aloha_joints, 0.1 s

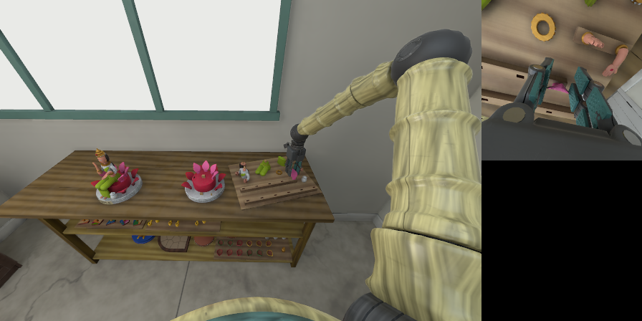R joints 132 37 2 93 -41 -44 10, 729 -535 66, -5 -1 -100, -9 -100 1, 37. Torso joints 641. Base. Head -19 38. Camera 132 -29 703, 75 -25 -61, -32 -95 0
[2.307, 0.654, 0.035, 1.616, -0.722, -0.773, 0.178, 0.33, 0.641, 0.000, 0.000, 0.000, -0.329, 0.660]

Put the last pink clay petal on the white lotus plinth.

[2.309, 0.654, 0.035, 1.616, -0.720, -0.775, 0.178, 0.24, 0.641, 0.000, 0.000, 0.000, -0.328, 0.660]
